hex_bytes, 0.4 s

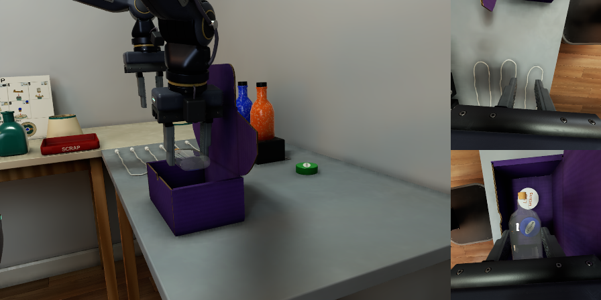R -74 150 621, -9 98 19, 92 0 40, 51. L -185 77 893, 0 100 0, -92 0 -39, 30. Base. Camera 266, -1 22 97, 100 4 0

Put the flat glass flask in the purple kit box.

78A85CADF7E47FE8159D9800800800800800800BB0800800800
